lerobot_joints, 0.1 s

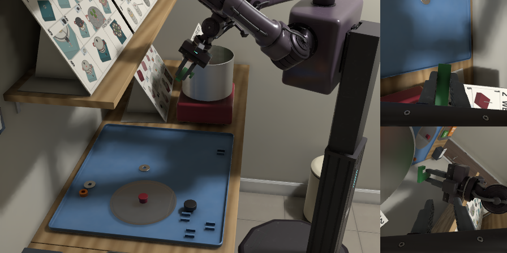R joints 92 56 -97 116 -12 30 125, 447 36 367, -3 97 -24, -71 15 69, 30. L joints 138 32 -130 127 -76 -1 101, 467 224 281, 42 33 -85, 85 20 49, 19. Torso joints 825. Base. Camera -370 1515 1008, 45 -72 -52, -85 -53 1
{"right_j1.pos": 92.1, "right_j2.pos": 56.3, "right_j3.pos": -97.3, "right_j4.pos": 116.3, "right_j5.pos": -11.6, "right_j6.pos": 30.3, "right_j7.pos": 124.8, "right_grip.pos": 27, "left_j1.pos": 138.0, "left_j2.pos": 31.7, "left_j3.pos": -129.7, "left_j4.pos": 126.9, "left_j5.pos": -76.3, "left_j6.pos": -1.3, "left_j7.pos": 100.8, "left_grip.pos": 17, "t1.pos": 824.7, "forward.pos": 0.0, "left.pos": 0.0, "turn_left.pos": 0.0}

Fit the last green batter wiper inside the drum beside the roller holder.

{"right_j1.pos": 87.1, "right_j2.pos": 57.1, "right_j3.pos": -96.8, "right_j4.pos": 116.3, "right_j5.pos": -4.1, "right_j6.pos": 33.9, "right_j7.pos": 123.0, "right_grip.pos": 27, "left_j1.pos": 148.4, "left_j2.pos": 23.5, "left_j3.pos": -126.8, "left_j4.pos": 133.0, "left_j5.pos": -74.5, "left_j6.pos": 3.7, "left_j7.pos": 111.1, "left_grip.pos": 0, "t1.pos": 824.5, "forward.pos": -0.1, "left.pos": 0.0, "turn_left.pos": 0.0}
